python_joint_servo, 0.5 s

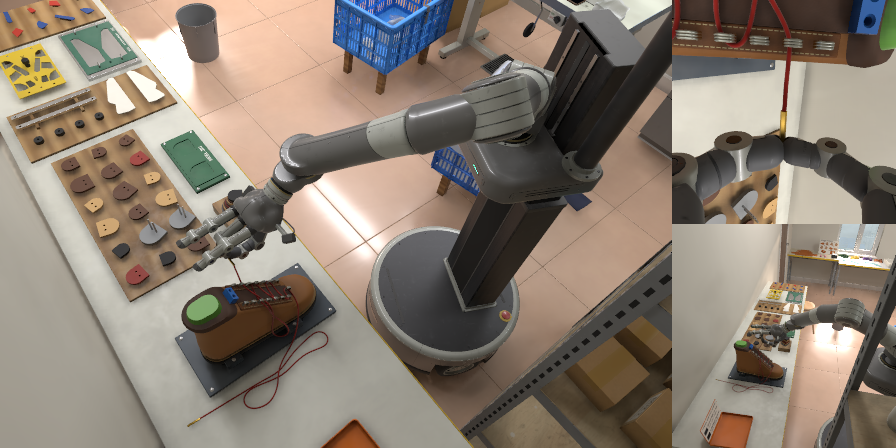R joints -51 56 -54 105 -42 -51 88, 776 191 192, 67 33 -66, 59 30 75, 0, tips 0 -12 158, 30 103 173, 0 8 160, -30 111 168. Torso joints 865. Base. Camera 701 771 1128, -16 -55 -82, -98 21 5
arm.servo_j([-0.892, 0.980, -0.950, 1.826, -0.734, -0.889, 1.534])
arm.gripper.move(0.000)
arm.move_thumb(0.000, -0.012, 0.158)
arm.move_index(0.030, 0.103, 0.173)
arm.move_middle(0.000, 0.008, 0.160)
arm.move_ring(-0.030, 0.111, 0.168)
torso.move(0.865)
base.move(0.000, 0.000, 0.000)

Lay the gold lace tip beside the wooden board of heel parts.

arm.servo_j([-0.675, 0.965, -1.017, 1.662, -1.187, -1.073, 1.816])
arm.move_thumb(0.000, -0.009, 0.156)
arm.move_index(0.030, 0.099, 0.174)
arm.move_middle(0.000, 0.003, 0.157)
arm.move_ring(-0.030, 0.111, 0.169)
